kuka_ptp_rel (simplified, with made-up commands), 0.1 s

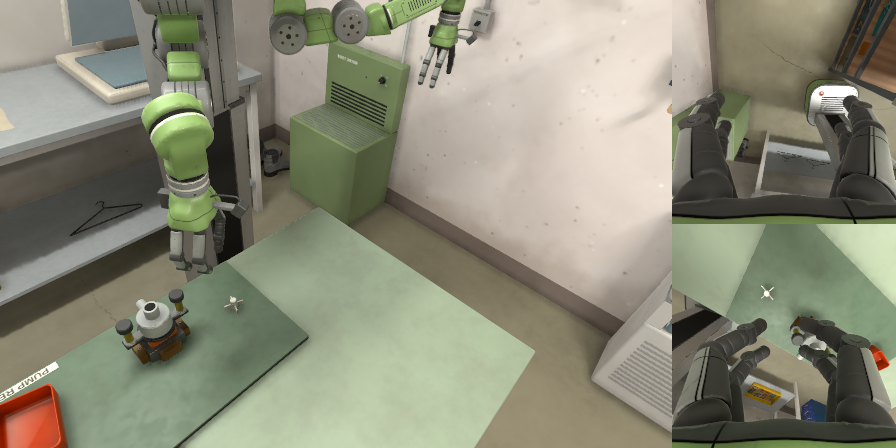R joints 43 -32 86 63 110 159 133, 341 -442 207, 0 0 -100, 40 -91 0, 36, tips 18 -26 147, 18 26 147, -18 26 147, -18 -26 147. L joints 39 -7 95 30 107 162 158, 418 474 287, 0 0 -100, 0 -100 0, 126, tips 18 74 147, 18 -74 147, -18 -74 147, -18 74 147. Torso joints 801. Base. Camera 775 -781 745, -35 67 -65, 85 52 8

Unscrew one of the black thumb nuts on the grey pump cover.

R: PTP_REL {A1 3.04, A2 1.85, A3 -1.17, A4 -1.19, A5 1.25, A6 -1.58, A7 2.44}
R: GRIP(36.3)
L: PTP_REL {A1 0.00, A2 0.07, A3 0.09, A4 -0.15, A5 -0.05, A6 0.06, A7 -0.05}
